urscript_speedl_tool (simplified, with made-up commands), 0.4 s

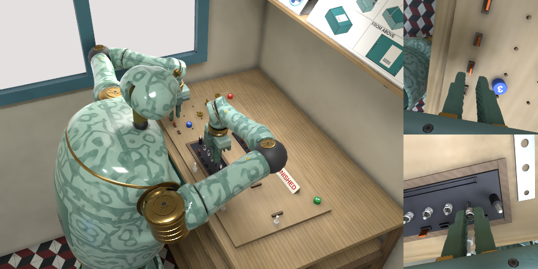R 76 1013 1045, -1 100 -1, 43 -1 -90, 10. L -82 1010 1280, 0 100 -1, 91 1 42, 16. Base. Camera 1080, 2 65 76, 100 -2 0

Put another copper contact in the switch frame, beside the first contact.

right: speedl(in_tool([-0.001, -0.001, 0.003, 0.01, 0.02, 0.00]), a=5)
right: rq_move(255)
left: speedl(in_tool([0.002, -0.001, 0.016, 0.00, 0.00, 0.00]), a=5)
left: rq_move(218)
set_base([0.000, 0.000, 0.000])
